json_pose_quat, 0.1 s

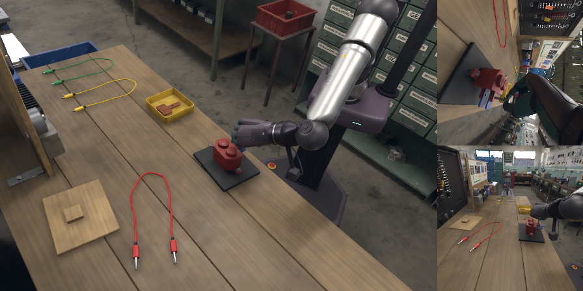R 532 -222 112, -60 -50 -63, 64 -77 1, 2, tips 16 35 125, 16 58 125, 6 45 65, -10 42 59, -22 40 53. Base. Camera 1184 -26 741, -66 -26 -71, -45 89 9
{"arm": {"position": [0.532, -0.222, 0.112], "rotation": [0.150, 0.849, 0.302, -0.406], "gripper": 0.002, "thumb": [0.016, 0.035, 0.125], "index": [0.016, 0.058, 0.125], "middle": [0.006, 0.045, 0.065], "ring": [-0.010, 0.042, 0.059], "little": [-0.022, 0.040, 0.053]}, "base": [0.000, 0.000, 0.000]}

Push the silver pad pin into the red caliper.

{"arm": {"position": [0.531, -0.221, 0.108], "rotation": [0.149, 0.849, 0.303, -0.406], "gripper": 0.000, "thumb": [0.018, 0.041, 0.123], "index": [0.017, 0.052, 0.123]}}
